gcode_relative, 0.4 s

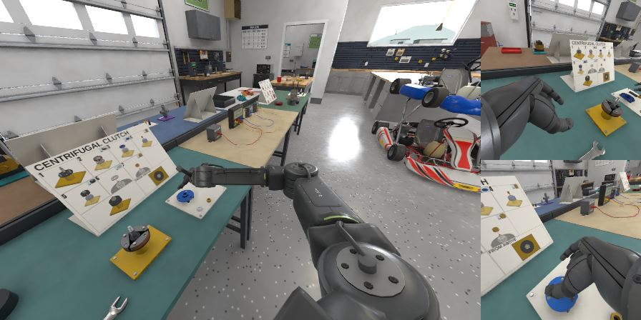R 667 -217 99, 51 51 -69, 71 -70 0, 35, tips 12 7 104, 12 72 105, 6 37 62, -8 34 55, -18 33 50. L 432 232 202, 20 -72 -67, -97 -26 -1, 18, tips 13 -18 105, 12 -61 106, 5 -37 62, -8 -33 55, -18 -33 50. Base. Camera 120 -58 544, 63 -55 -55, -66 -75 0

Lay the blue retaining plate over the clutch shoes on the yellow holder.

T1 G91 G1 X-0.1 Y0.0 Z-11.3 A0.0 B0.0 C0.0 S35.8
